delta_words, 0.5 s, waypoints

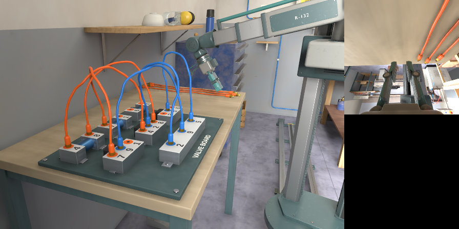R 218 293 1192, 49 84 -21, 37 1 93, 24. Base. Camera 355, 0 34 94, 100 0 0

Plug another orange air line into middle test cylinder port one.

R right 15 down 3 away 61 tipnear 2 tipright 6 B500500500
